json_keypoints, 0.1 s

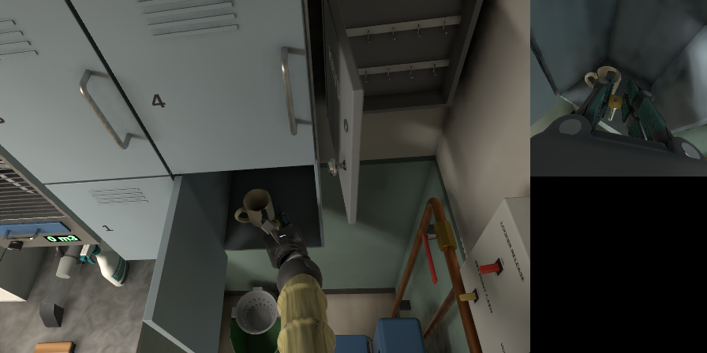R 700 342 187, 39 81 -43, 90 -44 0, 21. Camera 458 -79 981, 31 53 -79, 73 -67 -16
{"arm": {"points": [653.2, 244.2, 238.1, 681.9, 350.7, 186.6, 719.1, 332.8, 186.7]}}

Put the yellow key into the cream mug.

{"arm": {"points": [656.8, 258.3, 241.6, 687.5, 362.1, 187.5, 716.0, 348.9, 187.6]}}
